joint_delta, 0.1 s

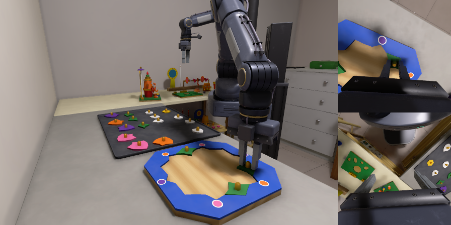R joints -30 10 4 107 -18 75 41, 342 -90 281, 0 0 -100, 0 100 0, 110. L joints 83 33 -23 83 21 48 -49, -3 686 34, 0 0 -100, -89 46 0, 21. Torso joints 510. Base. Camera 56 1183 304, 29 -92 -27, -95 -30 -2

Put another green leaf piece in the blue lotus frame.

R500500500500500500499500 L499500500501500498500507 B500500500
